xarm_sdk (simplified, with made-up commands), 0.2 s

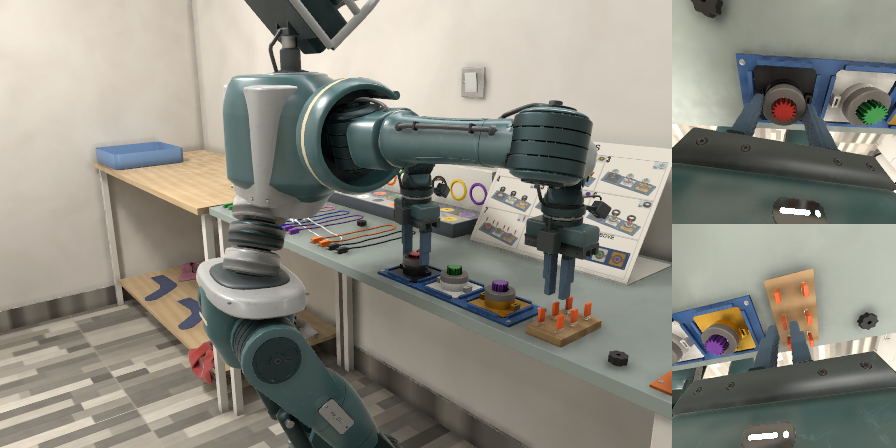R 370 -342 70, 0 0 -100, 19 -98 0, 17. L 297 -10 49, 0 1 -100, 1 -100 -1, 55. Base. Camera -372 -1037 456, 41 87 -26, 90 -43 -3
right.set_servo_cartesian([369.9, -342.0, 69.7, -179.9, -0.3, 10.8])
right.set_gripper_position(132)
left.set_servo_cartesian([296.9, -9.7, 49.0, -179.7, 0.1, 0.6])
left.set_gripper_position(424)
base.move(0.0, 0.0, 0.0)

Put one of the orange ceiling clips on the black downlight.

right.set_servo_cartesian([367.6, -342.0, 62.7, -179.9, -0.3, 10.8])
left.set_servo_cartesian([296.9, -9.7, 47.0, -179.7, 0.1, 0.6])
left.set_gripper_position(378)
base.move(0.2, 0.1, 0.0)
